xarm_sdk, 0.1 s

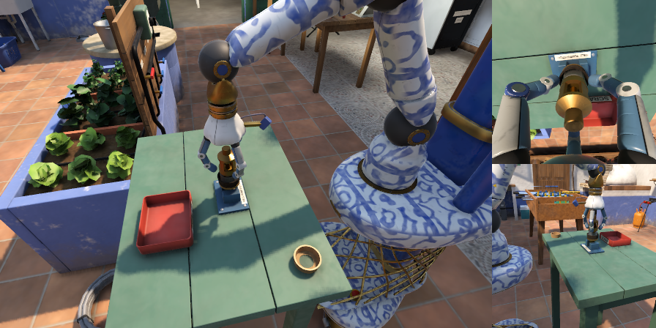R 517 -31 931, 1 0 -100, 60 80 0, 52, tips 0 -34 146, 30 17 146, -30 17 146. Base. Camera 572 439 1359, -16 -73 -67, -97 23 -2
arm.set_servo_cartesian([517.4, -31.1, 931.2, 179.7, 0.3, 142.9])
arm.set_gripper_position(312)
arm.move_thumb(0.0, -34.2, 146.4)
arm.move_index(29.5, 16.7, 146.2)
arm.move_middle(-29.5, 17.2, 146.4)
base.move(0.0, 0.0, 0.0)

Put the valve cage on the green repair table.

arm.set_servo_cartesian([517.7, -31.2, 931.3, 179.7, 0.0, 114.4])
arm.set_gripper_position(316)
arm.move_thumb(0.0, -34.3, 146.4)
arm.move_index(29.6, 16.6, 146.3)
arm.move_middle(-29.2, 16.6, 146.3)
base.move(0.2, -0.3, 0.0)
